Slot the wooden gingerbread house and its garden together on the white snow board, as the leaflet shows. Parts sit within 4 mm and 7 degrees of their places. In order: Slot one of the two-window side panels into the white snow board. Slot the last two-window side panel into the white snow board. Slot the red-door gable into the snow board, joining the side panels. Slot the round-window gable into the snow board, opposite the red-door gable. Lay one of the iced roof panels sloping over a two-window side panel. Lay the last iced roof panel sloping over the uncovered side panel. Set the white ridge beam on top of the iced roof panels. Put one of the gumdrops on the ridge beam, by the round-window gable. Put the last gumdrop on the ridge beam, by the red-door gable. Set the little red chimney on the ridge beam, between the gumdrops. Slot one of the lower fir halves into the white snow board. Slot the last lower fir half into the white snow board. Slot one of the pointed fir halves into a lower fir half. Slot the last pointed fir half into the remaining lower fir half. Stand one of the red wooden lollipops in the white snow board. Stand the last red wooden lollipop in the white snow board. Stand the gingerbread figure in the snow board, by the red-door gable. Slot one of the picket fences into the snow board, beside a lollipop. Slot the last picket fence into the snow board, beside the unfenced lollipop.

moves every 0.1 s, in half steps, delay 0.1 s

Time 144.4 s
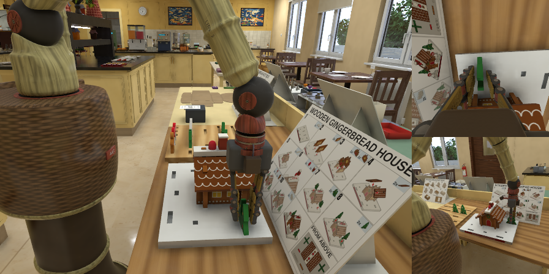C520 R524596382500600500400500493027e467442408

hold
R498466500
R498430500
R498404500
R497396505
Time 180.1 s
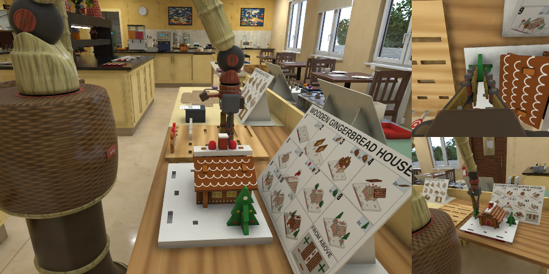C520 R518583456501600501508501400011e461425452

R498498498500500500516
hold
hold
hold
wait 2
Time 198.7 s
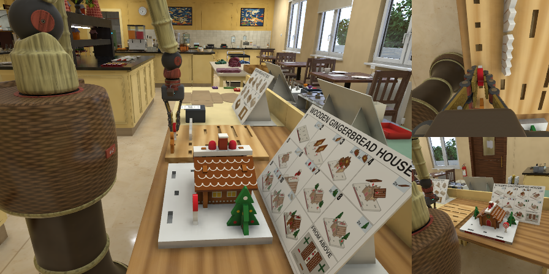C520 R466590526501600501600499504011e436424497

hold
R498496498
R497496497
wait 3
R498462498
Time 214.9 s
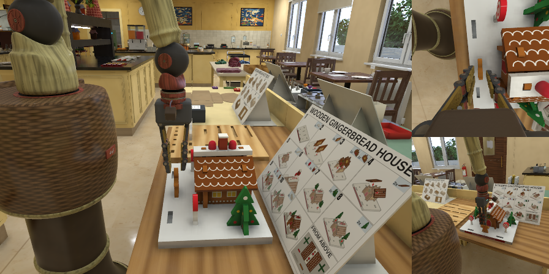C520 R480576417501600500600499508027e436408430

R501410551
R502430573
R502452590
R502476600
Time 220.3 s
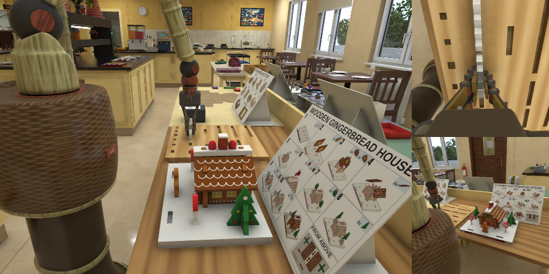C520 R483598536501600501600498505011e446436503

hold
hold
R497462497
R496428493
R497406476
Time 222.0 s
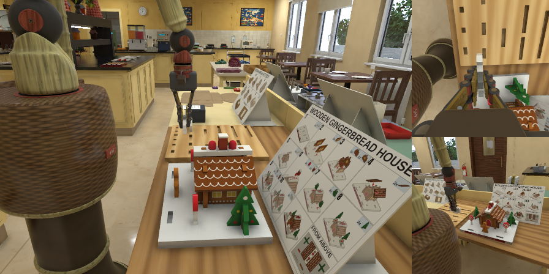C520 R481571476502600502600498506011e435407460

R495488386
R495488386
R493488387
R493488389
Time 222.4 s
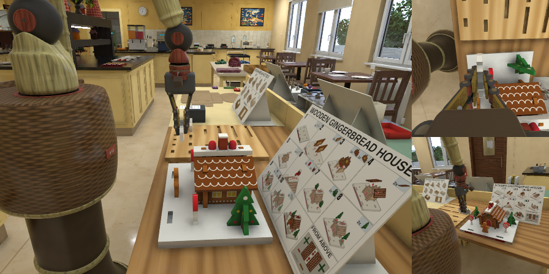C520 R480568451502600502600498507011e433405446

R495488388
R495488386496498501500
R495488386
R495488386
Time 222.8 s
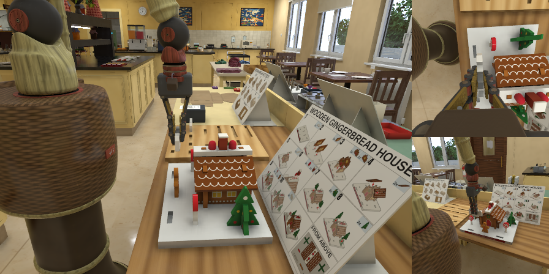C520 R480566427502600502600498507011e431404434

R495490388
R496500390
R495516397
R496538411498498500500
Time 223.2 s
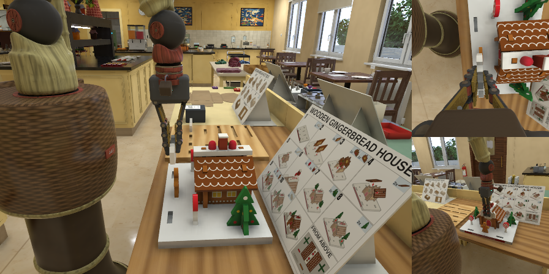C520 R479566403502600502600498507011e432406422

R496558429
R495572452
R496578472
R497574486
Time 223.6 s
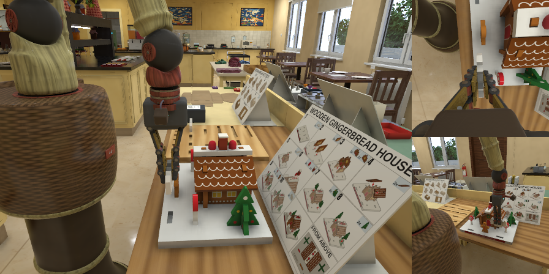C520 R479579389501600502600499508011e440417411

R497566497
R498546500
R497524503
R497508503
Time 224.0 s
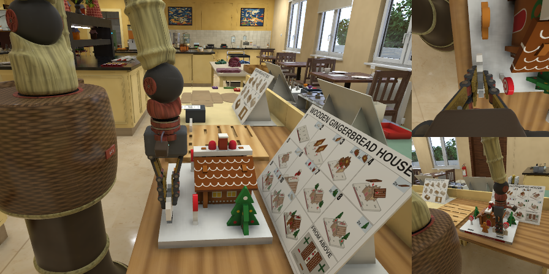C520 R479592388501600501600499508011e445425407

hold
hold
hold
hold
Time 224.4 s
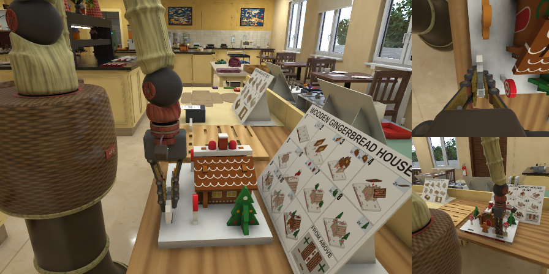C520 R479593388501600501600499508011e445426407

hold
R498498502
hold
hold
R498496502
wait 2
R498502500
R498506500
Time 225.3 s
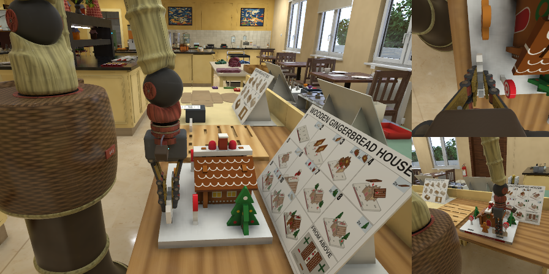C520 R479593388501600501600499508011e446426407

R498510502
R498510502498502500500
R497514503
R498516502500500500500
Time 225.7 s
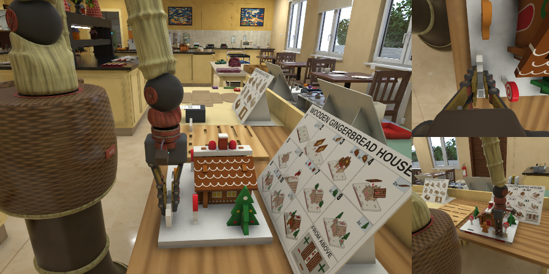C520 R478597389501600500600499507011e447429407

R498510500
hold
hold
hold
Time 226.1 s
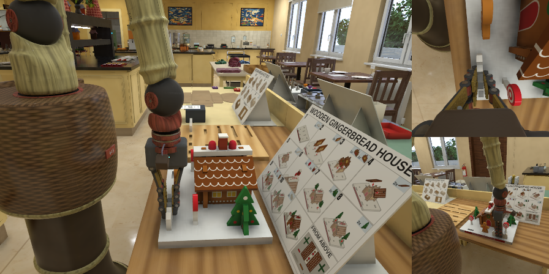C520 R479598389501600500600499508011e448430406

R498498502500500500516
hold
hold
hold
hold
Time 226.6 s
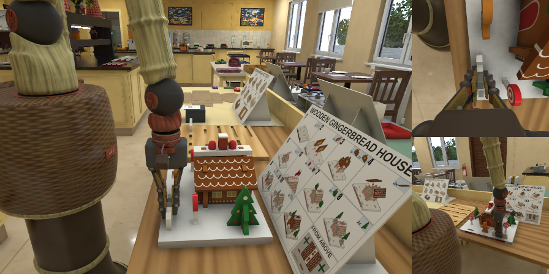C520 R479598389501600500600499508012e448430406

hold
hold
hold
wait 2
R498462500
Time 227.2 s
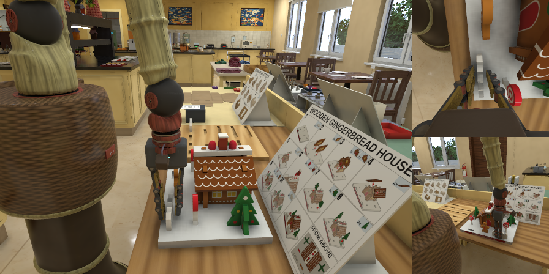C520 R479598389501600500600499508027e448430406

R498426502
R499400506
R497394515
R501394531
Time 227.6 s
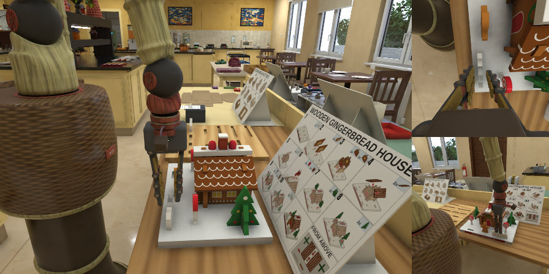C520 R478582389501600500600499508027e439416413

R501402549
R500420574
R500440592
R499464605
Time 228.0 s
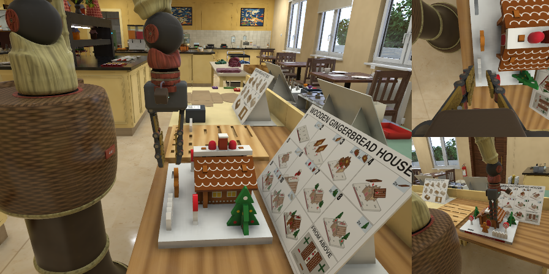C520 R479564402501600500600499507027e429403426

R500484609
R500498611
R500502611502502500500
R498504611
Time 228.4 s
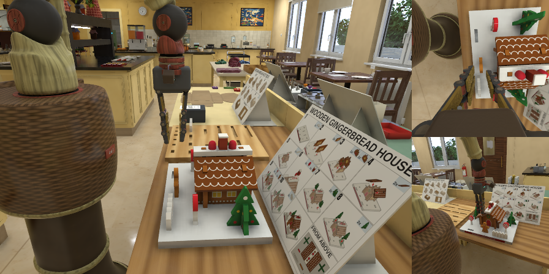C520 R479561425501600499600499507027e428401438

R498504611
R498506611
R498506611
R500506611
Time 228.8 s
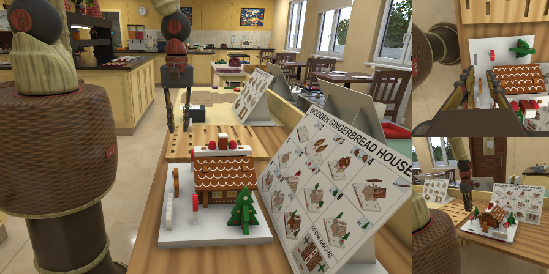C520 R480563450501600499600499507027e429402450

R500506609
R500504609
R498504611
R498506611
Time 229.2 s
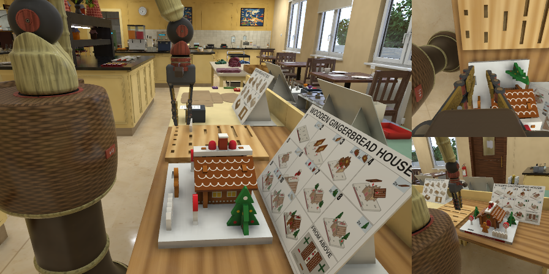C520 R480564474501600499600499507027e431404462

R500506611502502500500
R500504609
R498504609
R500504611
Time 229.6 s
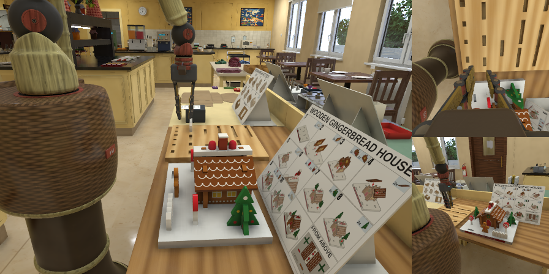C520 R480566498501600499600499506027e432408475

R500504611
R498504611
R498504611
R500504611504502499500
